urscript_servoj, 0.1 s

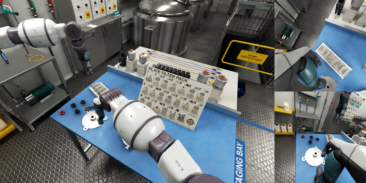R joints 116 57 -93 127 88 -51 22, 556 -66 134, -21 10 -97, 61 79 -5, 26, tips 24 26 134, 25 90 136, 9 54 93. L joints 132 43 -98 88 108 -90 104, 756 150 251, -36 -60 -71, -36 -61 71, 53, tips 21 -21 153, 30 -95 155, 5 -95 154. Torso joints 439. Base. Camera 243 -471 773, 65 34 -68, 48 -88 2
servoj([2.0321, 0.9970, -1.6272, 2.2118, 1.5310, -0.8877, 0.3894]) # right
rq_move(199) # right
set_thumb([0.024, 0.026, 0.134]) # right
set_index([0.025, 0.090, 0.136]) # right
set_middle([0.009, 0.054, 0.093]) # right
servoj([2.2963, 0.7440, -1.7156, 1.5331, 1.8870, -1.5724, 1.8123]) # left
rq_move(141) # left
set_thumb([0.021, -0.021, 0.153]) # left
set_index([0.030, -0.095, 0.155]) # left
set_middle([0.005, -0.095, 0.154]) # left
set_torso([0.439])
set_base([0.000, 0.000, 0.0000])

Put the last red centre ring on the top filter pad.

servoj([1.9963, 0.8689, -1.6346, 2.1861, 1.4808, -0.8564, 0.4447]) # right
rq_move(198) # right
set_index([0.025, 0.090, 0.135]) # right
servoj([2.2982, 0.7453, -1.7137, 1.5334, 1.8884, -1.5733, 1.8122]) # left
rq_move(140) # left
set_thumb([0.021, -0.020, 0.153]) # left
set_base([0.000, 0.000, -0.0002])
